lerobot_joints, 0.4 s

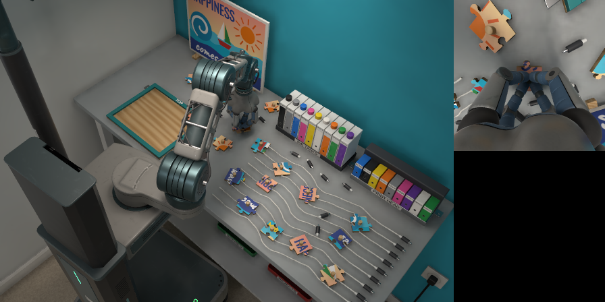R joints 79 -94 44 85 0 51 8, 529 -48 27, 0 0 -100, 99 13 0, 7, tips 0 -12 157, 12 0 157, 0 13 157, -13 0 157. Torso joints 564. Base. Camera -429 -682 1270, 51 37 -77, 60 -80 1
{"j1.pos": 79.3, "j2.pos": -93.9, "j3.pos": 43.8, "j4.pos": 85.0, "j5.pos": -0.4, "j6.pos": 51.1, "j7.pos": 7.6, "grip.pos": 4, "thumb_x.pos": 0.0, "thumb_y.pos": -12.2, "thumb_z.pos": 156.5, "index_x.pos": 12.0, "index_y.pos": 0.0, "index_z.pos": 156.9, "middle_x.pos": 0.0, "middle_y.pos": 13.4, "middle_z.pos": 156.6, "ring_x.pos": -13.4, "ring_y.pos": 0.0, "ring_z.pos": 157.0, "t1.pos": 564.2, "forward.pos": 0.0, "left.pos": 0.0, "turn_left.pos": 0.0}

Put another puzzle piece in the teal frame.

{"j1.pos": 78.9, "j2.pos": -93.9, "j3.pos": 41.5, "j4.pos": 85.2, "j5.pos": -0.4, "j6.pos": 53.2, "j7.pos": 8.5, "grip.pos": 0, "thumb_x.pos": 0.0, "thumb_y.pos": -2.8, "thumb_z.pos": 151.5, "index_x.pos": -1.9, "index_y.pos": 0.0, "index_z.pos": 149.0, "middle_x.pos": 0.0, "middle_y.pos": -0.4, "middle_z.pos": 148.8, "ring_x.pos": 1.2, "ring_y.pos": 0.0, "ring_z.pos": 148.9, "t1.pos": 564.3, "forward.pos": 0.1, "left.pos": 0.0, "turn_left.pos": 0.0}
